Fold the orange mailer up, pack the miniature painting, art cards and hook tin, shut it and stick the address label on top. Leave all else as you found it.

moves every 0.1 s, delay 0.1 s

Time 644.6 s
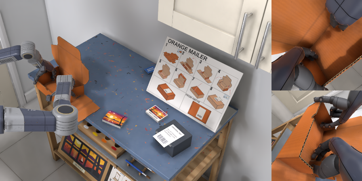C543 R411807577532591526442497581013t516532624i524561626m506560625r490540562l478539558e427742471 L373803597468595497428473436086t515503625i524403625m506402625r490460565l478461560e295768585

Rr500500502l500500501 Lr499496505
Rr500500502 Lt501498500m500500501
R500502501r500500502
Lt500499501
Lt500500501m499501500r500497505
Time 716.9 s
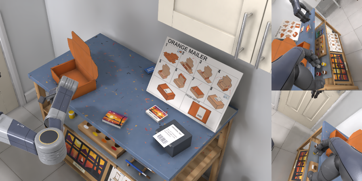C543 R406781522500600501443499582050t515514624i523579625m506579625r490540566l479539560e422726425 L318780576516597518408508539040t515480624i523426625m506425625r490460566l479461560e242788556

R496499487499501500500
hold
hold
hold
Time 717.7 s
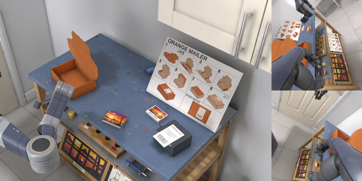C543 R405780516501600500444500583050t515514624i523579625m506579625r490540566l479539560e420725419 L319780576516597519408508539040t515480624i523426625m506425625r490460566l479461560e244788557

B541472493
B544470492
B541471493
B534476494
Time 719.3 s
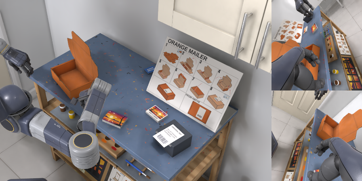C543 R439780520500600500447500585050t515514624i523579625m506579625r490540566l479539560e451725423 L355780584517597518410508542040t515480624i523426625m506425625r490460566l479461560e279788567

R511501508500514496500t500488500i500512500m500512500
R512502509500516495500t500480500i500519500m500519500
R511502509500517495500i500517500m500518500e501482505
R512501510501517495500t500489500e501478507
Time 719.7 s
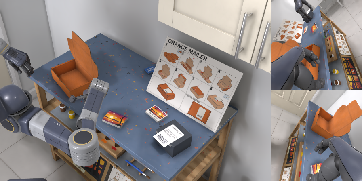C543 R444781523505600499462502592072t515503625i523591626m506591626r490540566l479539560e451722424 L355780584517597518410508542040t515480624i523426625m506425625r490460566l479461560e279788567

R512501509501517495500i500504500
R512502509500517495500
R512502510500516495500e505488513
R512501510501516495500e506499512
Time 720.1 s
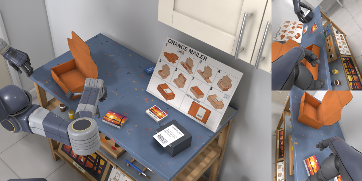C543 R450782528512599497487504599094t515492624i523602626m506601625r490540566l479539560e451712428 L355780584517597518410508542040t515480624i523426625m506425625r490460566l479461560e279788567

R512502509501517495500e507504512
R511503509500517495500e509510514
R512504509500517495500e509508517
R513506510500517495500e509504521
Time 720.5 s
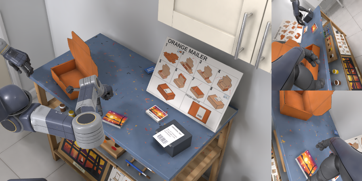C543 R455783532518598494513504599094t515492624i523601626m506601625r490540566l479539560e455714433 L355780584517597518410508542040t515480624i523426625m506425625r490460566l479461560e279788567

R513509510500516495500
R512515510501516495500
R511521509501516496500
R508527506500511497500
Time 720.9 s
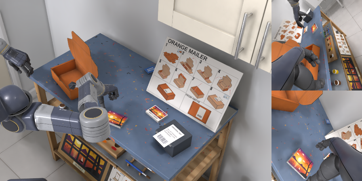C543 R462788536522597489537502593094t515492624i523601626m506601625r490540566l479539560e459717443 L355780584517597518410508542040t515480624i523426625m506425625r490460566l479461560e279788567

R504530503500506498500e505520513
R501528501
R499523500500501499500
R498513499
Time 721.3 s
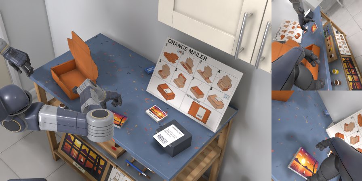C543 R464800538524596487548501588094t515492624i523601626m506601625r490540566l479539560e461727449 L355780584517597518410508542040t515480624i523426625m506425625r490460566l479461560e279788567

hold
hold
hold
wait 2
R501499499
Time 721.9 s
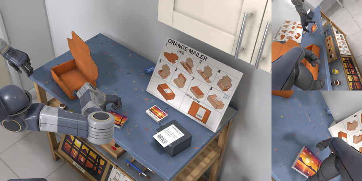C543 R464804538524596486548500588094t515492624i523601626m506601625r490540566l479539560e461729450 L355780584517597518410508542040t515480624i523426625m506425625r490460566l479461560e279788567

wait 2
R499499500
hold
R499500499t500504500i500497500m500496500
R500506499t500511500i500490500m500488500
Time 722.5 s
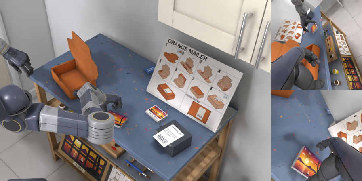C543 R464803538524596486548500588094t515493624i523601626m506601625r490540566l479539560e461729450 L355780584517597518410508542040t515480624i523426625m506425625r490460566l479461560e279788567

R500513499t500511500i500490500m500488500
R500515499t500510500i500491500m500488500
R499514499t500510500i500491500m500488500
R499509499t500510500i500491500m500495500
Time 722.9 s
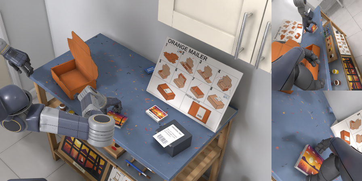C543 R465809538524596486548501588068t515505625i523589626m506587625r490540566l479539560e461733450 L355780584517597518410508542040t515480624i523426625m506425625r490460566l479461560e279788567

R499503499t500499500i500502500m500499500
Rt501505500i500502500m500497499l500501499
Rt501511500i500499500m500494499r500500497l500500498
Rt501516500i500496500m500492499l501500497
Rr500500497l501500497
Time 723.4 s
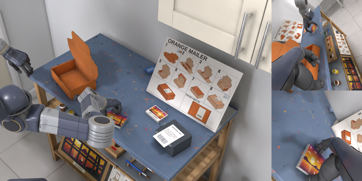C543 R465810538524596487548500588067t515506625i523588626m506587625r490540565l479539559e461735450 L355780584517597518410508542040t515480624i523426625m506425625r490460566l479461560e279788567

Ri500494500m500491499r500500497
Rt500514499r500500497l500500497
Rr500500497
R500499499r500500497l500500498e501495502
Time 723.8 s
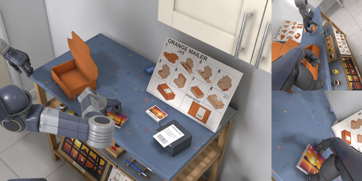C543 R465810538524596487548500588065t515507625i523587626m506587625r491540561l479539555e461735450 L355780584517597518410508542040t515480624i523426625m506425625r490460566l479461560e279788567

R500491499r500501497l500501498
R499481500
R499476500
R499478499i500495500r499501499l500501499
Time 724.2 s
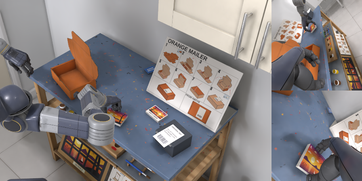C543 R465805538524596486548500588065t515507624i523587626m506587625r491541558l479540553e461731450 L355780584517597518410508542040t515480624i523426625m506425625r490460566l479461560e279788567

R499487499
hold
Rr500501499l500501499
hold
R500497499
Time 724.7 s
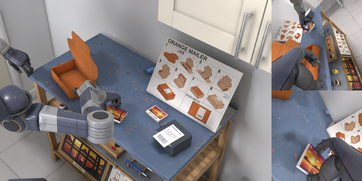C543 R465801538524596486548500588065t515507624i523587626m506587625r490542557l478541552e461728449 L355780584517597518410508542040t515480624i523426625m506425625r490460566l479461560e279788567

R500485499e500486498
R498472500500499500500e499478498
R493465502500495500500e497476498
R488465505500491500500e497477496
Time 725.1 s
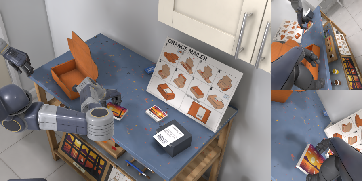C543 R465794538524596487548500588065t515507624i523587626m506587625r490542556l478542551e461722449 L355780584517597518410508542040t515480624i523426625m506425625r490460566l479461560e279788567

R482476508500487500500e498484499
R479489510500484500500e499492503
R477497511500482500500e501498502
R477499511501482500500e501500503
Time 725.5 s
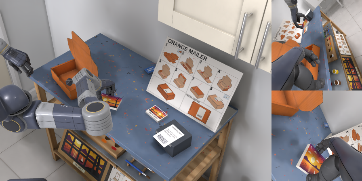C543 R458784542526596491530500595065t515507624i523587626m506587625r490542556l478542551e460715448 L355780584517597518410508542040t515480624i523426625m506425625r490460566l479461560e279788567

R477500511501482500500e501500505
R477500510500482500500e501499506
R477500510500482500500e501499508
R477500511500482501500e501499509
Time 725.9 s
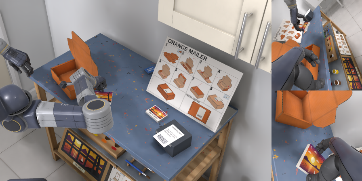C543 R448784547528596499503500600065t515507624i523587626m506587625r490542556l478542551e460715450 L355780584517597518410508542040t515480624i523426625m506425625r490460566l479461560e279788567

R478500511500482501500e501499510
R478500511500483500500e502500511
R477500511500483500500e502500513
R476500512500482500500e502502515
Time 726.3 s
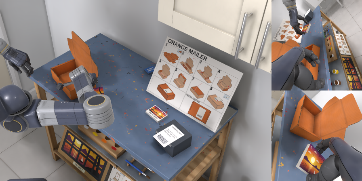C543 R438784553527596506475500597065t515507624i523587626m506587625r490542556l478542551e461714455 L355780584517597518410508542040t515480624i523426625m506425625r490460566l479461560e279788567

R474499516500482500500e502505521
R472500522500483500500e502508529
R470501530501486500500e500507538
R469501537501490501500e497507545
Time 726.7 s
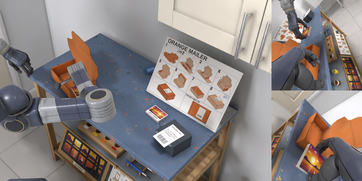C543 R427784561524596513450501587065t515507624i523587626m506587625r490542556l478542551e461716464 L355780584517597518410508542040t515480624i523426625m506425625r490460566l479461560e279788567

R471501541500495501500e493506549
R473502543e488505551
R475503543
R478504543
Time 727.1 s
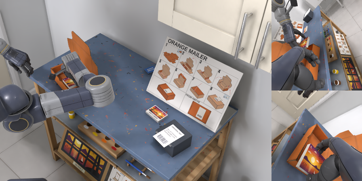C543 R414785579522596515442500582065t515507624i523587626m506587625r490542556l478542551e458718486 L355780584517597518410508542040t515480624i523426625m506425625r490460566l479461560e279788567

R486512542
R495521538e482518534
R500529525e487519523
R501532512e492521512
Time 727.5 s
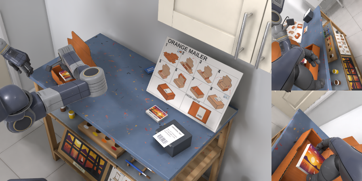C543 R407791598522596515442501582065t515507624i523587626m506587625r490542556l478542551e450725504 L355780584517597518410508542040t515480624i523426625m506425625r490460566l479461560e279788567

R502533503e496520505
R502530499
R501523498
R500515498
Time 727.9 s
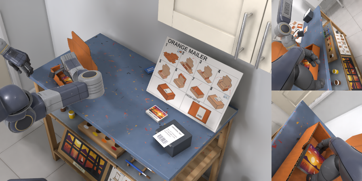C543 R408806602522596515442500582065t515507624i523587626m506587625r490542556l478542551e448733508 L355780584517597518410508542040t515480624i523426625m506425625r490460566l479461560e279788567

R499507498
R500501499
hold
hold
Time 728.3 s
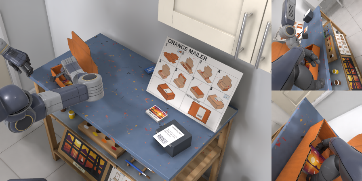C543 R408809602522596516442500582065t515506624i523587626m506587625r490542556l478542551e447736508 L355780584517597518410508542040t515480624i523426625m506425625r490460566l479461560e279788567

Rt501507500i500498500m500495500
R500501499500500499500t500501500i499500500m500499500
Rt500499500i500502500m500502500
Rt500498500i500503500m500503500
Rt500497500i500505500m500504500
Rt500492500i500509500m500508500r500499502l500499501
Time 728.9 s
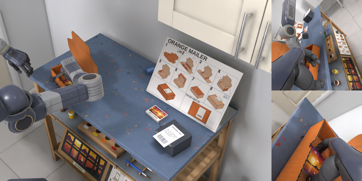C543 R408809602523596516442500582069t515504624i523588626m506589625r490542556l478542551e447735508 L355780584517597518410508542040t515480624i523426625m506425625r490460566l479461560e279788567

Rt500491500i501513500m500509500r500497503l500500503
Rt500494500i501512499r500499506l500499503
Ri501508499l501498506
Ri501503499r500500503
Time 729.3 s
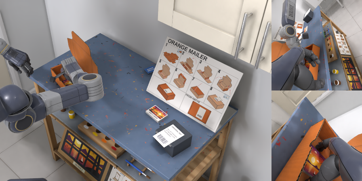C543 R408810602523596516442500582089t515495624i523601626m507598625r490540560l478541554e447736508 L355780584517597518410508542040t515480624i523426625m506425625r490460566l479461560e279788567

Rr500500502l500500503
Ri500497500r500500502l500500502
Ri500496501r500500502
Rr500500502
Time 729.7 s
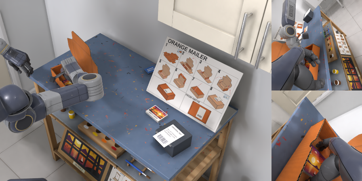C543 R408810602523596516442500582090t515495624i524602625m507599625r490540564l478540559e447736508 L355780584517597518410508542040t515480624i523426625m506425625r490460566l479461560e279788567

R500491498r500500502
R500478498i500498500
R499465496i500498500e504478497
R498455493e505473494
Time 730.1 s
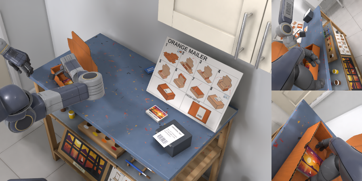C543 R408803601523596516442500582088t515495624i524599626m507599625r490540566l478539559e448733507 L355780584517597518410508542040t515480624i523426625m506425625r490460566l479461560e279788567

R498457482e509474486
R499468466e514476475
R506480455e518483465
R515488452e520489456
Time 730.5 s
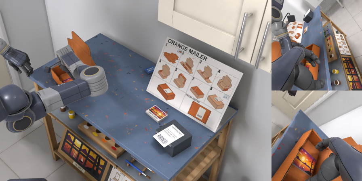C543 R407788594523596516442500582088t515495624i524598626m507599625r490540566l478539559e452721500 L355780584517597518410508542040t515480624i523426625m506425625r490460566l479461560e279788567

R523494453e517491453
R527497455e514496451
R532498459499503500500e511498450
R537498465499507501500e507497452
